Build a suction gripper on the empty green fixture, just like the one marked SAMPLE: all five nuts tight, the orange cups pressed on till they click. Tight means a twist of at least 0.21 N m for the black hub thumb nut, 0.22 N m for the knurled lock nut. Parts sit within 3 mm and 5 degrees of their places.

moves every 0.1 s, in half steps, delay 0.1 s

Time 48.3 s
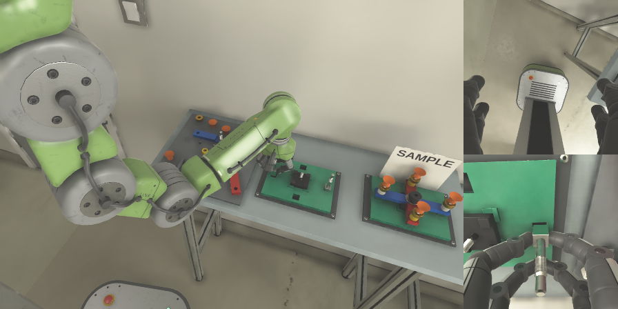C548 R532668392509597522406501535012t518487645i518514646m482504645r482495645e467618331 L391637412500600500600500501126t518574647i518426647m482426647r482574647e358597346

R500506500
R498506500
R498506498
R498506498
hold
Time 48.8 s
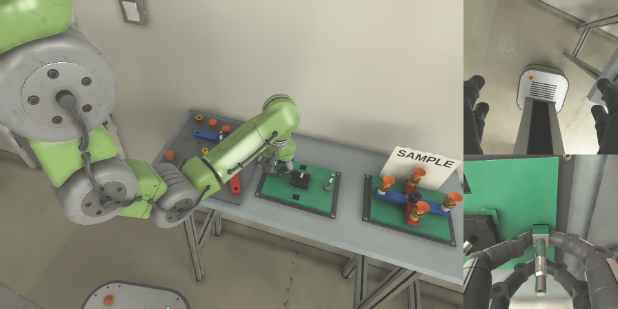C548 R532670393509597521406501535012t518487645i518514646m482504645r482495645e466618331 L391637412500600500600500501126t518574647i518426647m482426647r482574647e358597346

hold
hold
R498500500
R498504500t500516492i500477489m500478487r500522487
Rt500505498i500492497m500492496r500508496
Rt500499500i500501500m500501500r500499500
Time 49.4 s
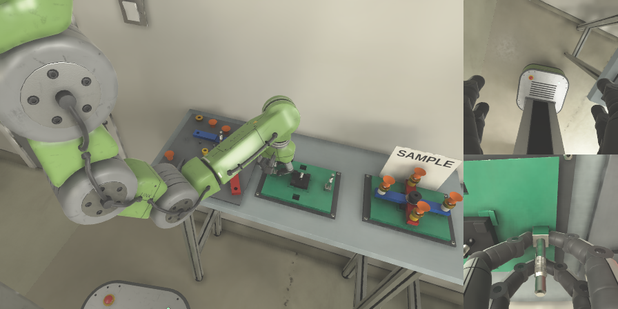C548 R532671393509597522406501535012t518486646i518515646m482505646r482494645e466619331 L391637412500600500600500501126t518574647i518426647m482426647r482574647e358597346

Rt500499500m500501500r500499500
Rt500499500i500502500m500501500r500499500
Rt500499500i500503501m500502500r500498500
Rt500495500i500506501m500507500r500493500
Rt500490500i500511501m500514500r500487500
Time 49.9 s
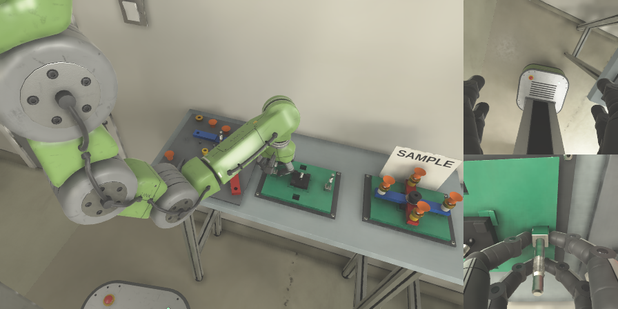C548 R532671393509597521406501535018t518483646i518517646m482509646r482490646e466619331 L391637412500600500600500501126t518574647i518426647m482426647r482574647e358597346

Rt500490500i500512501m500513500
Rt500495500i500512501r500491500
R498496498t500500501i500505501m500505501r500496501
R498484498i500497500r500498501
R498466498t500502501i500494500
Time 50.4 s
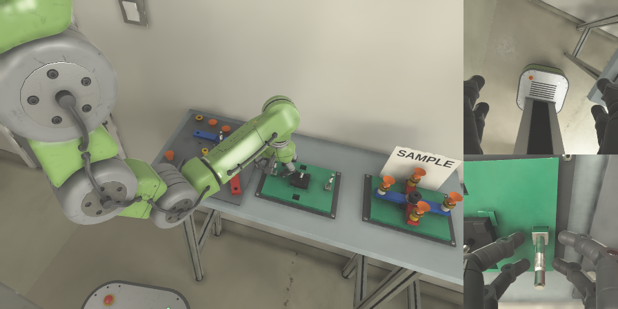C548 R532670393509597521406501535038t518475646i518529647m482522646r482478646e466619331 L391637412500600500600500501126t518574647i518426647m482426647r482574647e358597346

R498440498t500502500
R496422499500496500500t500503500i500498500m500497500r500503500
R480416511498482502500i500498500m500499500r500501500
R462424522493464503500t500507498i500491498m500490497r500509497
R441446534491444503500t500502500i500498500m500498500r500502500
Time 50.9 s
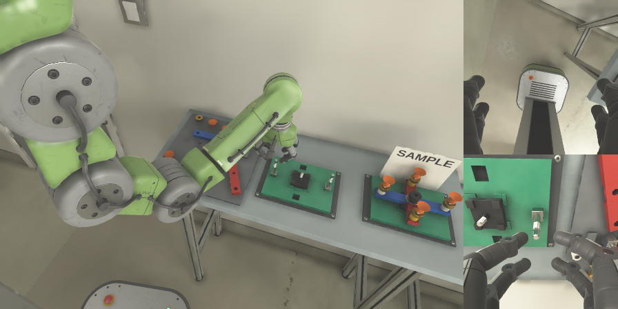C548 R530654394508597521404501528028t518479647i518523647m482521647r482479647e468616333 L391637412500600500600500501126t518574647i518426647m482426647r482574647e358597346

R428470542489430502500t500504499i500495499m500495499r500505499
R421486543487424502500t500510497i500487495m500487495r500514495
R421488543488424500500t500499501i500500501m500502501r500498501
R421490545490424498500
R419488545490424496500t500494502m500509503r500491503
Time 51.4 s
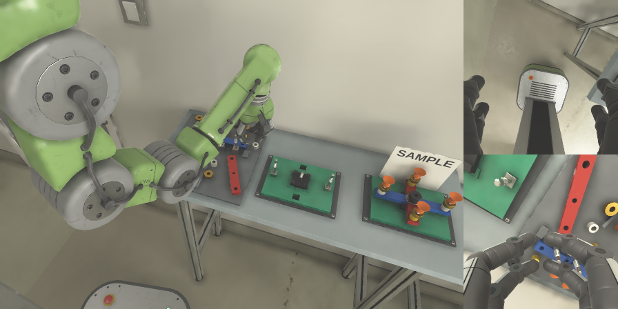C548 R511648405496599512406501466012t518485646i518513645m482512645r482488645e467610339 L391637412500600500600500501126t518574647i518426647m482426647r482574647e358597346

R419488543491424494500
R421488543491426494500
R426490540493432495500i500501500
R435490535495440493500
R451492526497454495500
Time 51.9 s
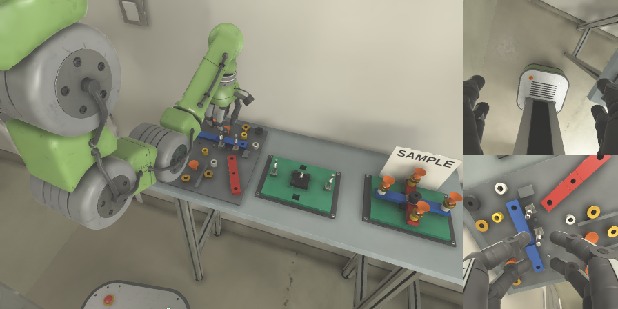C548 R490645416498600501450500414021t518481647i518519647m482519647r482481647e462603347 L391637412500600500600500501126t518574647i518426647m482426647r482574647e358597346

R467494516498468498500
R483498507500484498500
R494498501
hold
hold
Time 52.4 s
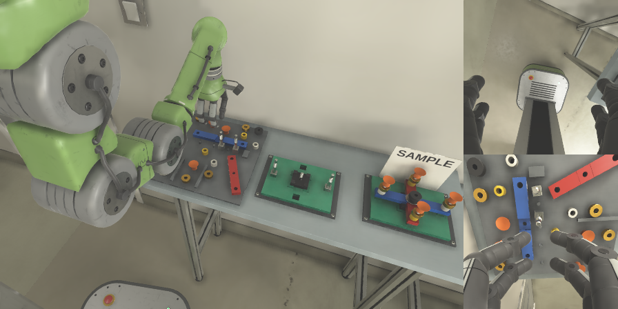C548 R486645419500600500463500407022t518481647i518519647m482519647r482481647e460602349 L391637412500600500600500501126t518574647i518426647m482426647r482574647e358597346

hold
hold
R500498498
hold
R501500496
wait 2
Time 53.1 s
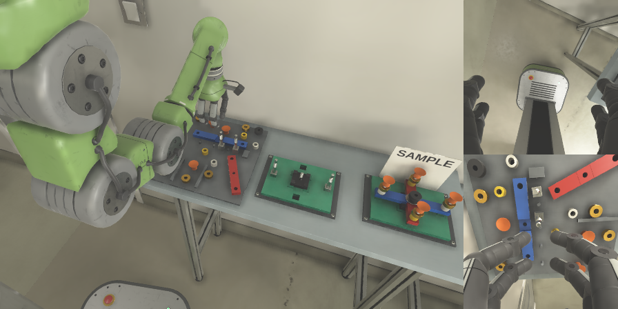C548 R486645419500600500463500407022t518481647i518519647m482519647r482481647e460602349 L391637412500600500600500501126t518574647i518426647m482426647r482574647e358597346

R500514500
R502534500500498500500
R502554500
R500564500
R500564498
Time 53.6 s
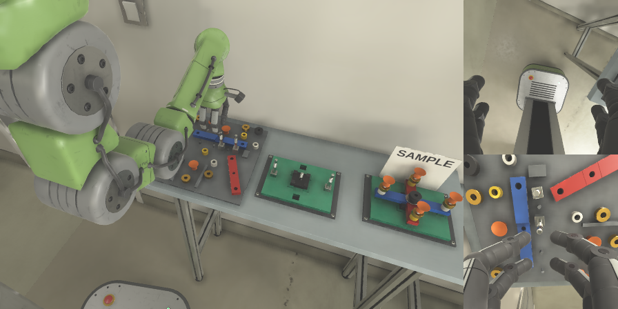C548 R487653419500600500464500407022t518481647i518519647m482519647r482481647e460605348 L391637412500600500600500501126t518574647i518426647m482426647r482574647e358597346

R498556498t500503500i500497500m500497500r500503500
R498540498t500505500i500495500m500495500r500505500
R498526498t500505500i500495500m500495500r500505500
Rt500505500i500494500m500495500r500505500
R498502498t500505500i500494500m500495500r500505500
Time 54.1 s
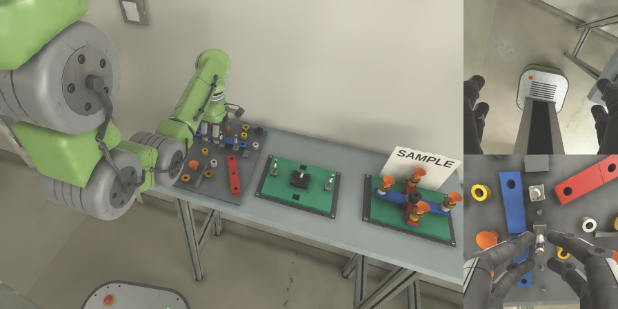C548 R487665419500600500464500407012t518486647i518515647m482514647r482486647e460610347 L391637412500600500600500501126t518574647i518426647m482426647r482574647e358597346

Rt500505500i500494500m500495500r500505500
Rt500501500i500499500m500495500r500505500
Rt500500499m500495500r500505500
Rm500495500r500505500
Rt500507497i500490496m500494497r500506497
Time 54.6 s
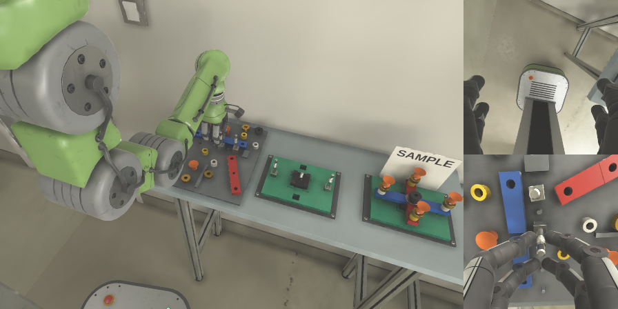C548 R487665419500600500464500407008t518488647i518512647m482508647r482492647e460610347 L391637412500600500600500501126t518574647i518426647m482426647r482574647e358597346

Rt500516494i500478490m500483490r500517490
R498496498t500523489i500468482m500473482r500527482
R498492498t500523488i500467480m500472482r500528482
R500486498
R500484498t500519490i500470483m500476485r500524485
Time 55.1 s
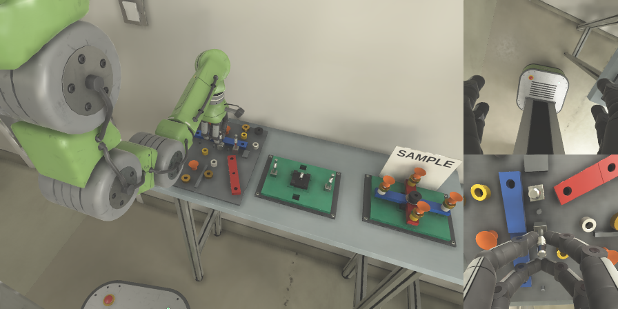C548 R487664419500600500464500407003t518491646i518510647m482505645r482495645e460610347 L391637412500600500600500501126t518574647i518426647m482426647r482574647e358597346

R498488498t500512494i500479490m500485492r500515492
Rt500510496i500483493m500489495r500511495
Rt500510496
R500498500
R500496500m500488494r500512494
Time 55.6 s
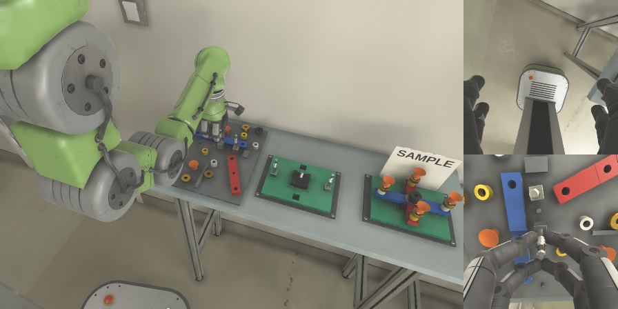C548 R487662419500600500464500407004t518490647i518511647m482506645r482495645e460609347 L391637412500600500600500501126t518574647i518426647m482426647r482574647e358597346

R500482498
R498462498
R498434498
R505416497t500512494i500482491m500487493r500513493
R528422489
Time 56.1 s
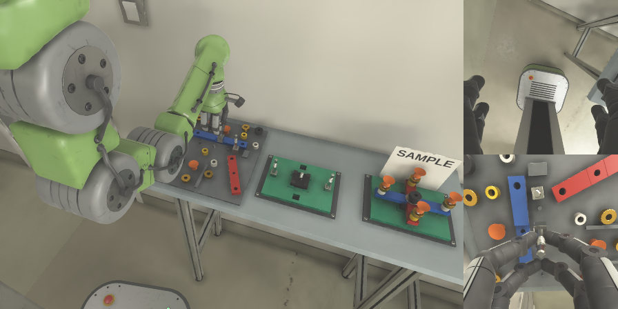C548 R487650419500600501464501407004t518490647i518511647m482506645r482495645e460605348 L391637412500600500600500501126t518574647i518426647m482426647r482574647e358597346

R559440478t500514493i500478489m500483491r500516491
R585470468498498502500t500516492i500475487m500481489r500519489
R600494465t500511495i500483492m500488494r500512494
R604506462
R604506462t500513494i500480490m500485492r500515492
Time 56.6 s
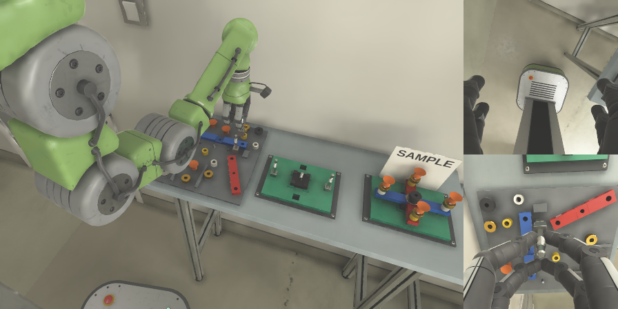C548 R505643413499600500465499407004t518490646i518510647m482506645r482495645e467600349 L391637412500600500600500501126t518574647i518426647m482426647r482574647e358597346

R604506462t500515493i500477489m500482491r500518491
R604506462498500498500t500517491i500474486m500479488r500521488
R602508461t500519490i500471484m500476486r500523486
R602508461t500521489i500469481m500474484r500526484
R602514463500500500500t500522488i500467480m500473483r500527483
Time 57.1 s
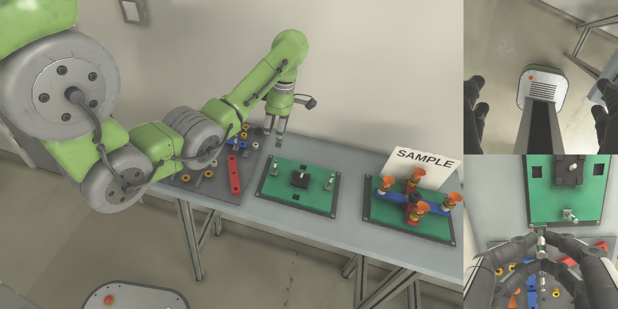C548 R533646403498600499465498407003t518491646i518510647m482505645r482495645e479597349 L391637412500600500600500501126t518574647i518426647m482426647r482574647e358597346

R595522466
R565546475
R533566486
R507564495
R498544500501500496500
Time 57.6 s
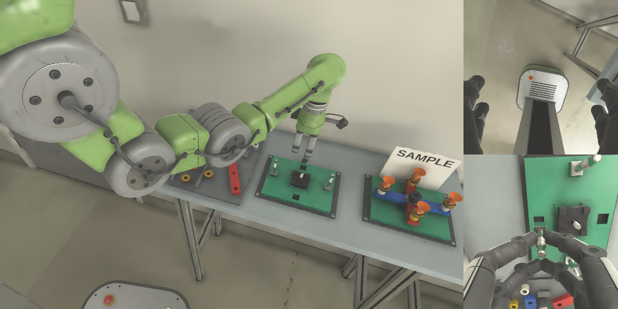C548 R551657397497600498465497406003t518491646i518510647m482505645r482495645e491596350 L391637412500600500600500501126t518574647i518426647m482426647r482574647e358597346

R496522501
R496506499t500519490i500471483m500476486r500524486
Rt500513494i500480490m500485492r500515492
Rt500510496i500484493m500489495r500511495
hold
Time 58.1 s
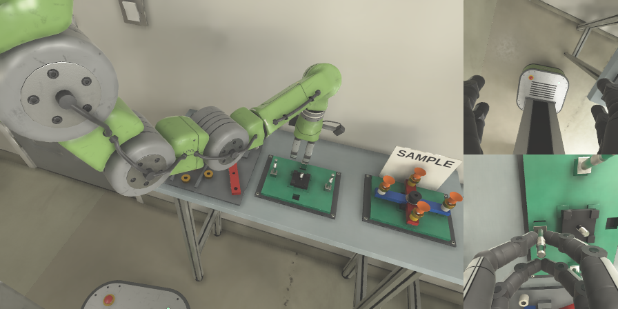C548 R550662397499600498465498406004t518490646i518510647m482505645r482495645e491599350 L391637412500600500600500501126t518574647i518426647m482426647r482574647e358597346

R496500499500498500500
R494502499500496500500
R496502499
R496502497
R498504498
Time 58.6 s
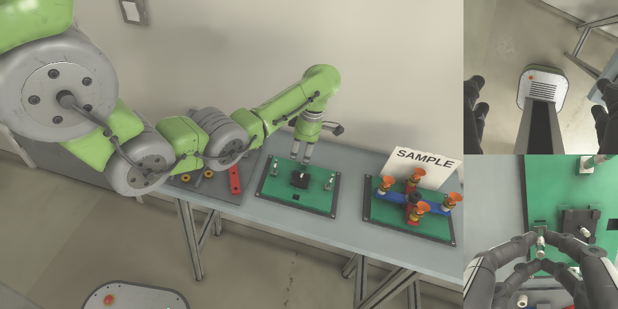C548 R550663397499600498466498406004t518490647i518510647m482506645r482495645e490599350 L391637412500600500600500501126t518574647i518426647m482426647r482574647e358597346

R498506498
R498504500
hold
hold
hold
hold
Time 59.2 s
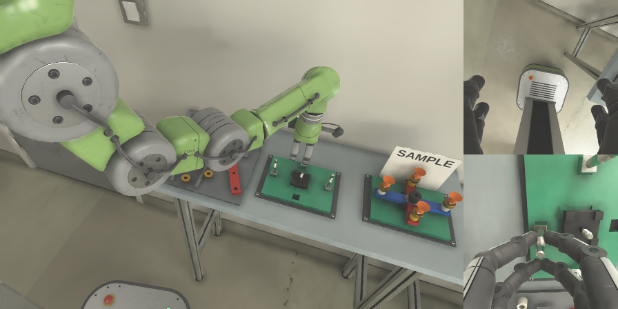C548 R550664397498600498466498406004t518490647i518510647m482506645r482495645e490599350 L391637412500600500600500501126t518574647i518426647m482426647r482574647e358597346

hold
R496496497
hold
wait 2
R496504497
R496510497t500509497i500488495m500491496r500509496
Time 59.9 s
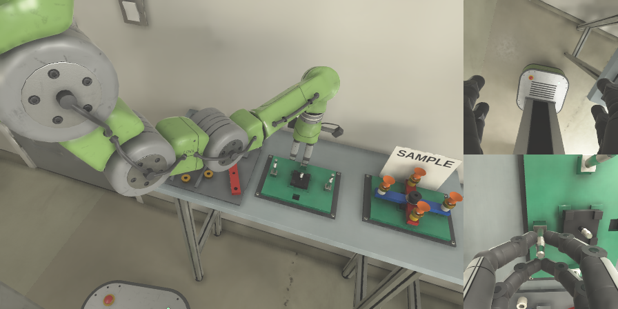C548 R550664397499600498466498406004t518490647i518510647m482506645r482495645e490600350 L391637412500600500600500501126t518574647i518426647m482426647r482574647e358597346

R498508498t500503499i500496499m500497499r500503499
Rt500499500i500501500m500501500r500499500
Rt500498500i500501500m500501500r500499500
Rt500498500i500501500m500502500r500498500
Rt500498500i500502500m500502500r500498500
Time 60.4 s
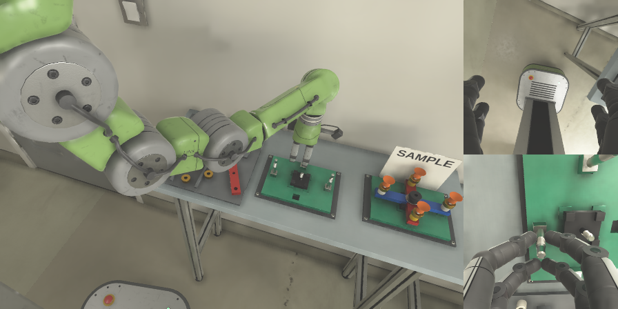C548 R550665397499600498466498406009t518488647i518512648m482508646r482492646e490600350 L391637412500600500600500501126t518574647i518426647m482426647r482574647e358597346

Rt500495499i500505499m500506500r500493500
Rt500494499i500507499m500510500r500490500
Rm500509501r500491501
Ri500503500
R496496499
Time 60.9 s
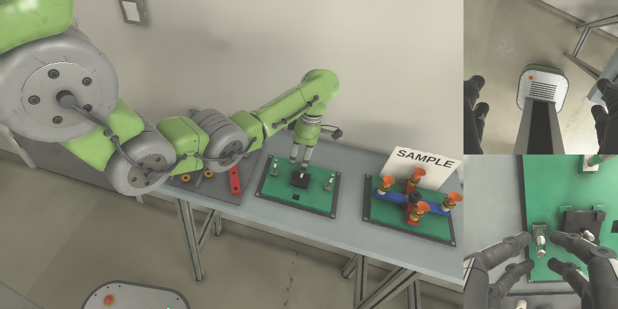C548 R550666397498600498466498406021t518482646i518519647m482517646r482483646e490600350 L391637412500600500600500501126t518574647i518426647m482426647r482574647e358597346

R494482499
R487466502m500501500r500499500
R466454510500494500500
R438454518500490500500
R414458526500488500500
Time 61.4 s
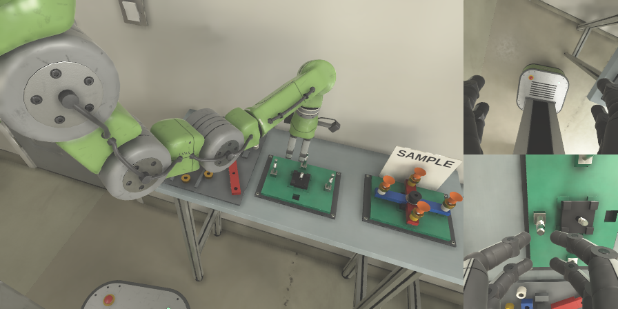C548 R544658399499600499470498405022t518481646i518519647m482519647r482481647e486600349 L391637412500600500600500501126t518574647i518426647m482426647r482574647e358597346

R399466529500486500500
R395470532500484500500
R395472532502484500500
R395472532502484502500
R397474531500484502500
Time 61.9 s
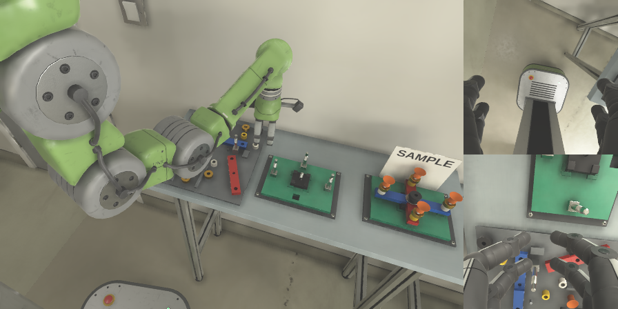C548 R521651406500600500481500402022t518481646i518519647m482519647r482481647e474602348 L391637412500600500600500501126t518574647i518426647m482426647r482574647e358597346

R404474528500484502500
R412478525500486502500
R434482519500490502500
R455488512500494500500
R477494506
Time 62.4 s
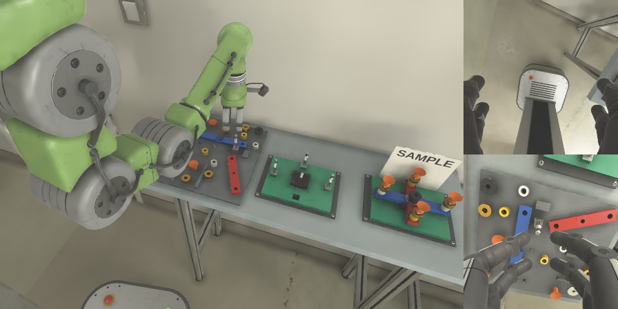C548 R499645413500600500493500400022t518481646i518519647m482519647r482481647e464601347 L391637412500600500600500501126t518574647i518426647m482426647r482574647e358597346

hold
hold
hold
hold
R498510498502506500500
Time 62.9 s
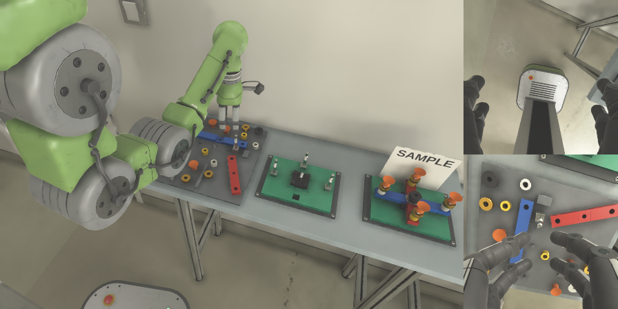C548 R498645414500600500493500400022t518481646i518519647m482519647r482481647e464601347 L391637412500600500600500501126t518574647i518426647m482426647r482574647e358597346

R500524500502512500500
R500548500500516500500
R500566502500516500500
R500572500
R500560500t500502500i500497500m500497500r500503500
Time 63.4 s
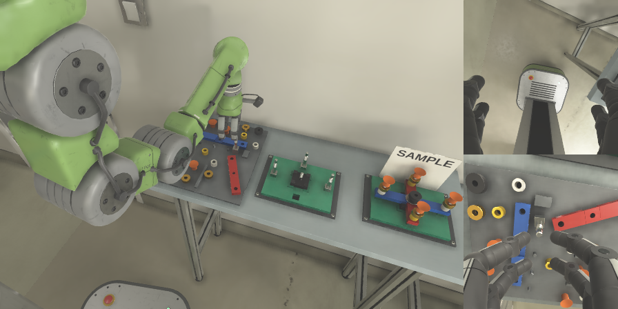C548 R498658414500600500482499402022t518481646i518519647m482519647r482481647e464607347 L391637412500600500600500501126t518574647i518426647m482426647r482574647e358597346

R498544498t500504500i500495500m500495500r500505500
R496528497i500495500m500495500r500505500
Rt500504500i500495500m500495500r500505500
R498502498t500504500i500495500m500495500r500505500
Rt500504500i500495500m500495500r500505500
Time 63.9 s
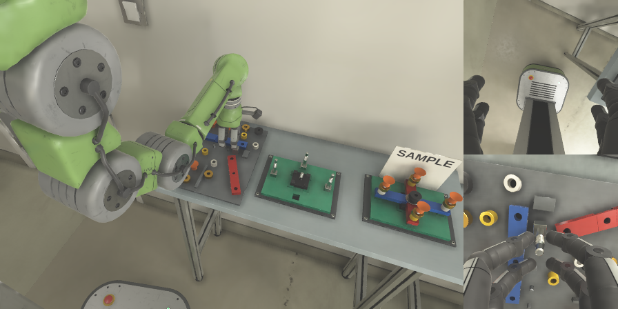C548 R498665414500600500482500402011t518486646i518513647m482513647r482487647e463609346 L391637412500600500600500501126t518574647i518426647m482426647r482574647e358597346

Rt500504501i500495500m500495500r500505500
Rt500499500i500499500m500495500r500505500
Rm500495500r500505500
Rt500506497i500491496m500493497r500507497
Rt500516493i500479490m500482490r500517490
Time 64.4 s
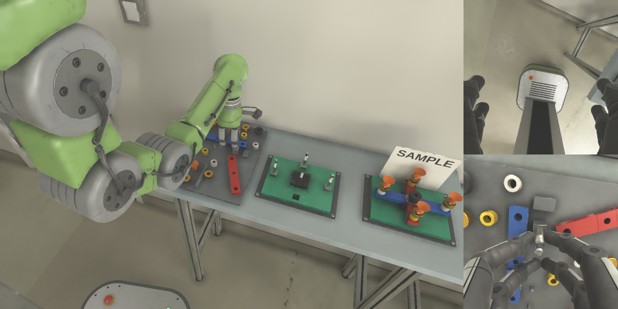C548 R498665414500600500482500402008t518487647i518511647m482507647r482493647e463610346 L391637412500600500600500501126t518574647i518426647m482426647r482574647e358597346

R498496498t500523489i500469482m500473482r500527482
R498492498t500523488i500468480m500472481r500528481
R498486498
R498484498
R498488500t500521489r500527483
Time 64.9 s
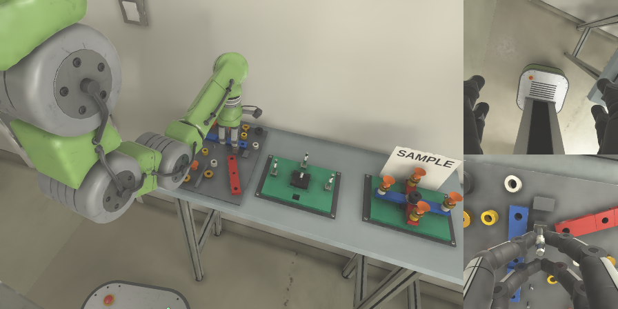C548 R498663414500600500482500402003t518490646i518509646m482505645r482495645e463609346 L391637412500600500600500501126t518574647i518426647m482426647r482574647e358597346

hold
hold
R500498498
R500494498
R498482498
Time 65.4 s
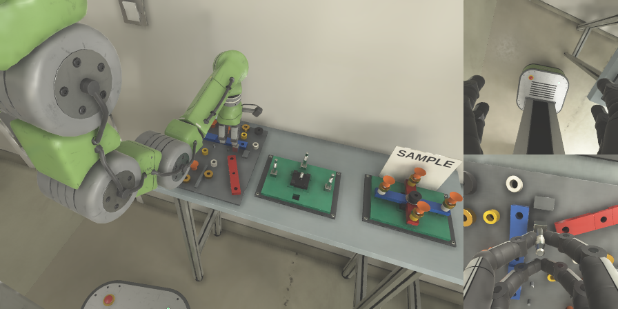C548 R498662414500600500482500402003t518490646i518509646m482505645r482495645e463609346 L391637412500600500600500501126t518574647i518426647m482426647r482574647e358597346

R499464496
R503438492500502500500
R511422484
R531428463500504500500
R553444442498506500500
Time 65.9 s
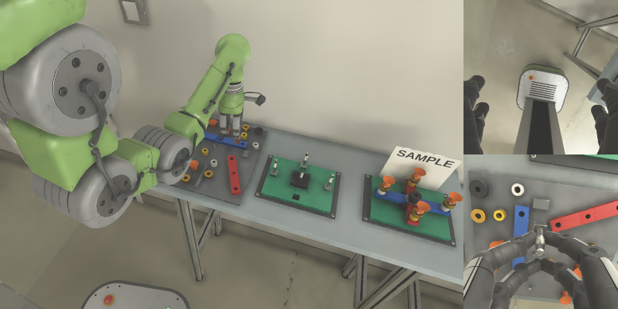C548 R500649412500600501481501402003t518490646i518509646m482505645r482495645e464605346 L391637412500600500600500501126t518574647i518426647m482426647r482574647e358597346

R566468426498508500500
R573488421498508500500
R573502417498508500500
R573506417498508500500
R573510419498508500500
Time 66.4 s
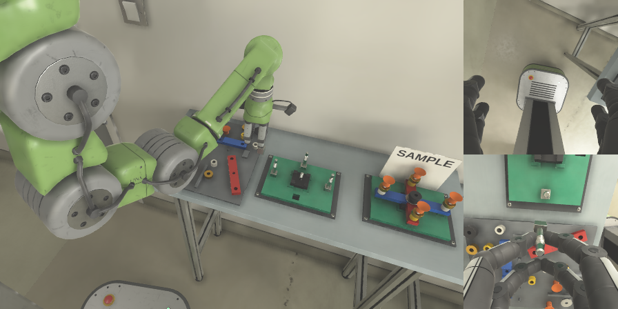C548 R518644393500600500474500403003t518490646i518509646m482505645r482495645e467602339 L391637412500600500600500501126t518574647i518426647m482426647r482574647e358597346

R573512419498508500500
R569522421498508498500
R564534426500508498500
R551550440500506498500
R538560458
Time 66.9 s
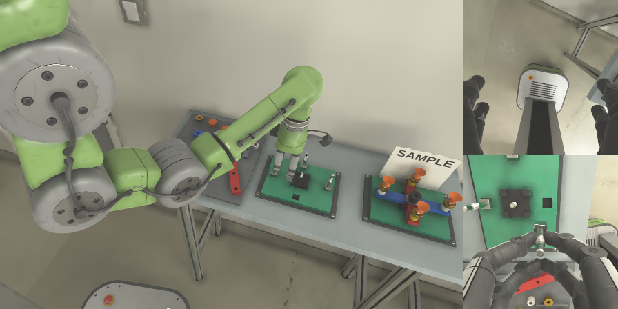C548 R536651374499600500467500405003t518490646i518509646m482505645r482495645e472603333 L391637412500600500600500501126t518574647i518426647m482426647r482574647e358597346

R518556477498502498500
R506542491
R498522500
hold
hold
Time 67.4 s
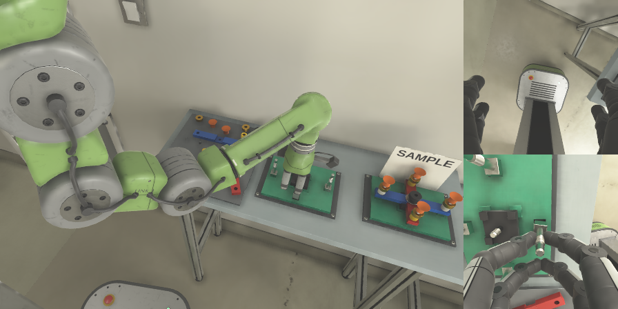C548 R540662370500600500466500406003t518490646i518509646m482505645r482495645e473608332 L391637412500600500600500501126t518574647i518426647m482426647r482574647e358597346

hold
R498500498500500498500
R498504498503500496500
R498506498
R498504498
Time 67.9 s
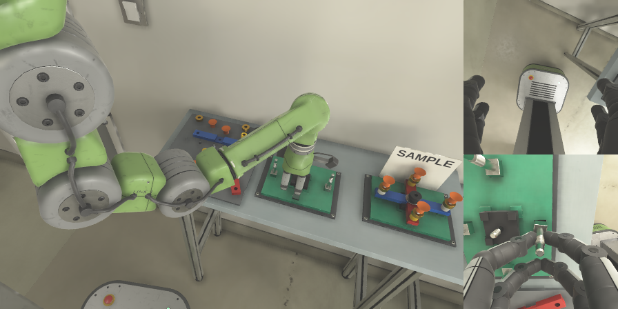C548 R540663370502600501466501406003t518490646i518509646m482505645r482495645e472609331 L391637412500600500600500501126t518574647i518426647m482426647r482574647e358597346

R498504498
R496506497
hold
R496504499
hold
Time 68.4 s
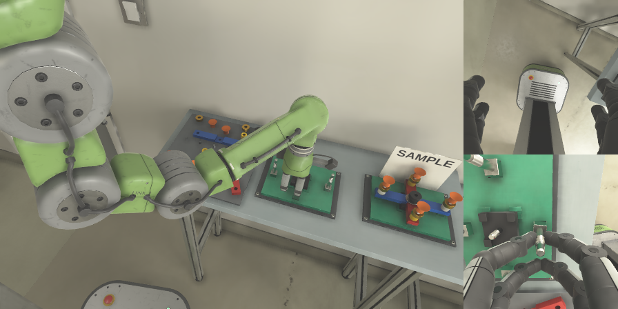C548 R540663369502600501466502406003t518490646i518509646m482505645r482495645e472609331 L391637412500600500600500501126t518574647i518426647m482426647r482574647e358597346

hold
R496504499t500522488i500469482
R494504499
R494504497500496502500
R495504495500492502500
